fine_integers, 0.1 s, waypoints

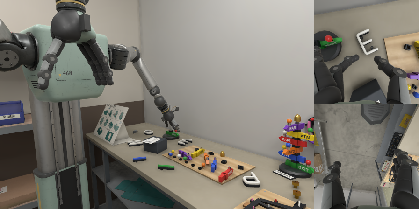R 444 -196 486, 0 0 -100, 0 100 0, 126, tips 0 -75 145, 23 74 147, 0 74 147, -23 74 147. L 85 728 119, 25 42 -87, 86 -52 -1, 37, tips 0 28 145, 23 -102 129, 0 -26 147, -23 -102 129. Base. Camera 880 -449 485, -63 77 -13, 78 63 -4
44400,-19553,48575,-1,-31401,20,12610,0,-7530,14509,2303,7362,14674,0,7362,14674,-2303,7362,14674,8472,72810,11853,-24552,-13849,-6319,3653,0,2804,14480,2303,-10232,12922,0,-2620,14653,-2303,-10217,12934,0,0,0

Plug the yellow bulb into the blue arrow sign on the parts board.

44321,-19544,48605,0,-31408,-1,12610,0,-7528,14510,2303,7360,14675,0,7360,14675,-2303,7360,14675,15774,68175,10319,-27748,-11511,-4038,3632,0,2760,14470,2303,-10192,12969,0,-2639,14634,-2303,-10190,12915,-39,-7,4
